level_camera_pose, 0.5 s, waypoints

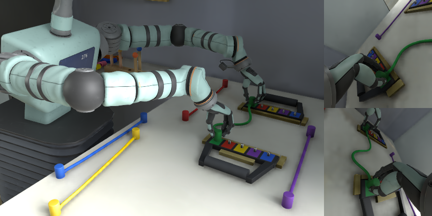R 165 474 831, 0 100 0, 96 0 28, 19, tips 13 22 105, 20 54 105, 5 53 105. L 325 474 1073, 0 100 0, -83 0 56, 18, tips 13 -23 104, 20 -52 105, 6 -55 105. Base. Camera 516, 0 43 90, 100 0 0
R541619458500600500596500528019t500500500i500500500m500500500 L581619518500600500417500556018t500500500i500500500m500500500 B500500500

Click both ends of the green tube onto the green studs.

R541609458500600500596500528047t500486500i500516500m500516500 L581609518500600500417500556047t500514500i500484501m500486500
